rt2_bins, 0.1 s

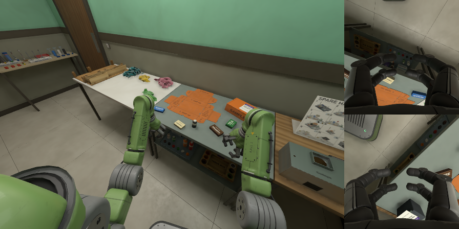R 535 -204 141, 9 12 -99, 88 45 13, 30, tips 18 -29 131, 18 17 131, -18 17 131, -18 -17 131. L 531 217 140, 9 -12 -99, 0 99 -12, 30, tips 18 29 131, 18 -18 131, -18 -18 131, -18 18 131. Base. Head 14 42. Camera 115 20 711, 72 17 -67, 23 -97 0

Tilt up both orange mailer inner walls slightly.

0 130 122 129 130 132 116 213 128 131 128 128 128 128 128 128 128 128 128 128 130 132 129 124 135 167 212 128 125 128 128 128 128 128 128 128 128 128 128 128 128 128 128 128
